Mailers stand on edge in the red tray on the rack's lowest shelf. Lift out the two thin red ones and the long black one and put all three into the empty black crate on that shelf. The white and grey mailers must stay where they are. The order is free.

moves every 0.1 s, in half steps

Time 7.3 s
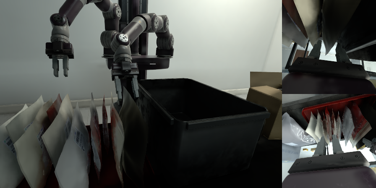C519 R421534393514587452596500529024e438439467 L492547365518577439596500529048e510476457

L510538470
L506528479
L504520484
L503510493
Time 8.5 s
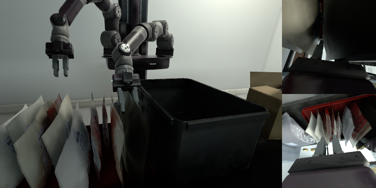C519 R421534393515587452596500529024e438439467 L493554359518576438596500528037e511486453

hold
hold
L500486504
L500470506500500500492
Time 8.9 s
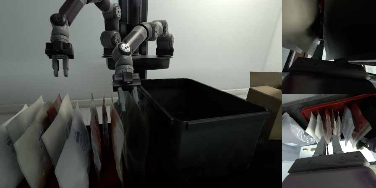C519 R421534393515587452596500529024e438439467 L493554359518577439596500528035e511485453

L496438509496500499500
L495414517
L494394521494500500492
L493386523494500500500
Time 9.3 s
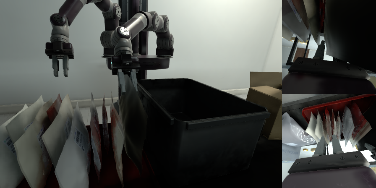C519 R421534393515587452596500529024e438439467 L492536363519575436596500528029e511473457

L493384523494498498500
L493384523494498498500
L494386521494500498492
L493384523494500500500
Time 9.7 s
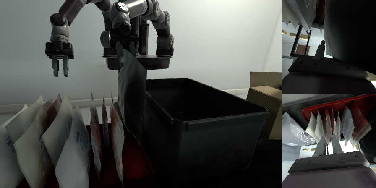C519 R421534393515587452596500529024e438439467 L491513367520572434596499529028e512458464

L496384522494500500500
L504388523494500500500
L535408527
L569432527
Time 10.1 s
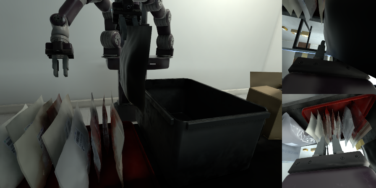C519 R421534393515587452596500529024e438439467 L495493373520570432596500528028e515447471

L595462527
L604484524
L607494523
L609496524503498499500
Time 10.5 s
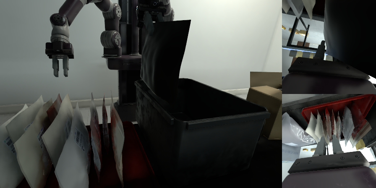C519 R421534393515587452596500529024e438439467 L517491377520570431596500528028e527437479

L608496526
L606496525502500501500
L606496525502500501500
L607498523
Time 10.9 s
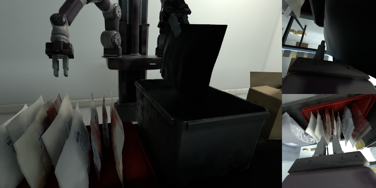C519 R421534393515587452596500529024e438439467 L540491382519571432596501527028e537432486

L601498523
L589496520502498501500
L565494515
L541496510
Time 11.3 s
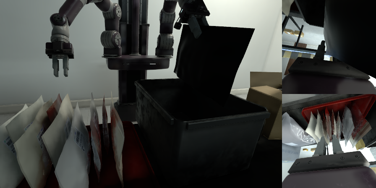C519 R421534393515587452596500529024e438439467 L557491385519572433596500528028e544429489

L519496506
hold
hold
hold
hold
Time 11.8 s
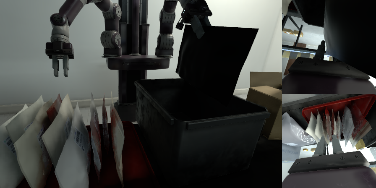C519 R421534393515587452596500529024e438439467 L558491385520572433596500528028e545429490

L499512504
L500534504
L500566506
L500588506
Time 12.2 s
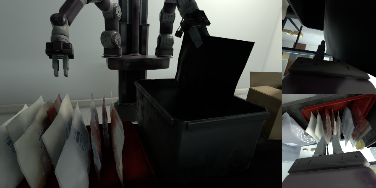C519 R421534393515587452596500529024e438439467 L558502386520572433596500528028e545432488

L499602508
L499604508
L498606510
L498606510
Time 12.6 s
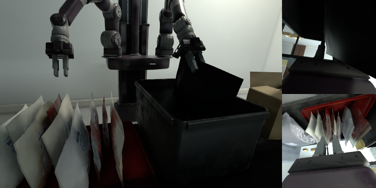C519 R421534393515587452596500529024e438439467 L558525387519572433596500528028e545444483

L499596508
L499584508
L499566508
L498552510e500540496
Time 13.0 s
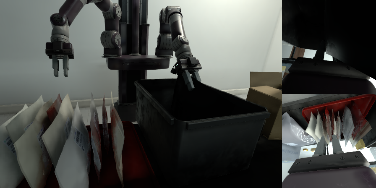C519 R421534393515587452596500529024e438439467 L557543387519572433596500528028e545460482

Re500498500 L496538516e497528501
Re501496498 L496528522e496520509
L495518524e498510510
L493514523e498502506
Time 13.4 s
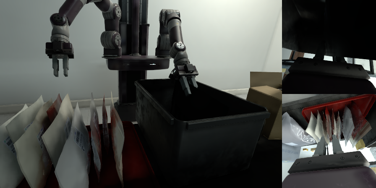C519 R421534393514587452596500529024e438439467 L556549392519572433596500528028e544464484

L496508516
L500500506
hold
hold
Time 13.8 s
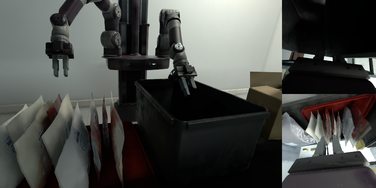C519 R421534393515587452596500529024e438439467 L556550393519572434596500528028e544464484

L499498502500500500519
hold
hold
hold
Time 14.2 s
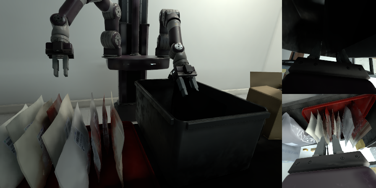C519 R421534393515587452596500529024e438439467 L556550393519572434596500528047e544464484

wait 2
R501498503500500500497 L501482503
R502502501500500500497 L501464509
R503528497 L493444529498500499500
R505556493 L485432554500500500500
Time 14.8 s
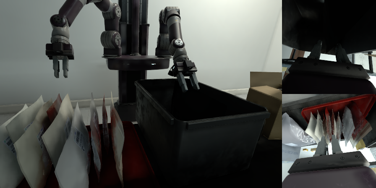C519 R422537392515587452596500529021e437440465 L555543395519572433596500528047e544459488

R504570489 L484436580506500500500
R508572486 L487448594514500503500
R508564480 L491464604521500506500
R509552478 L495474610529498509500
